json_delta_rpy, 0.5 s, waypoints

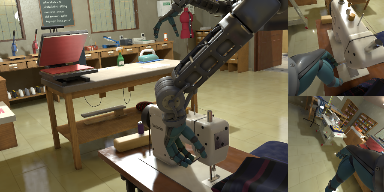R 500 -274 1197, 0 0 -100, 100 0 0, 96, tips 15 -12 123, 21 106 124, 4 106 125, -13 107 122. L 275 524 888, -60 -3 -80, -69 53 50, 44, tips 15 -17 124, 21 -76 125, 4 -76 125, -12 -77 122. Base. Camera 183 1304 1268, 28 -93 -24, -96 -27 -8

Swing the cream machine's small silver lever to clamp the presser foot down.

{"right": {"position": {"x": -0.1, "y": 0.0, "z": -0.1}}, "left": {"position": {"x": -10.3, "y": -12.2, "z": -32.0}, "rotation": {"roll": 0.8, "pitch": -0.6, "yaw": 0.3}, "thumb": {"thumb_x": 0.1, "thumb_y": 0.2, "thumb_z": 0.0}, "index": {"index_x": 0.0, "index_y": -0.1, "index_z": 0.0}, "middle": {"middle_x": 0.0, "middle_y": -0.3, "middle_z": 0.1}, "ring": {"ring_x": 0.0, "ring_y": -0.1, "ring_z": 0.0}}}
